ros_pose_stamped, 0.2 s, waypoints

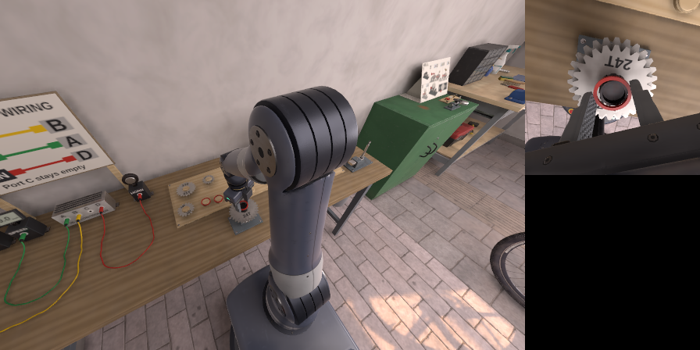R 394 11 119, 2 -4 -100, 50 -86 4, 42. Base. Camera 12 117 688, 62 -31 -72, -45 -89 0
pose: {position: {x: 0.3938, y: 0.0107, z: 0.1191}, orientation: {x: 0.965, y: 0.260, z: 0.005, w: 0.020}}
gripper: {position: 0.0423}
base: {forward: 0.0000, left: 0.0000, turn_left: 0.000}

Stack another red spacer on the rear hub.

pose: {position: {x: 0.3933, y: 0.0097, z: 0.1173}, orientation: {x: 0.965, y: 0.260, z: 0.004, w: 0.022}}
gripper: {position: 0.0362}
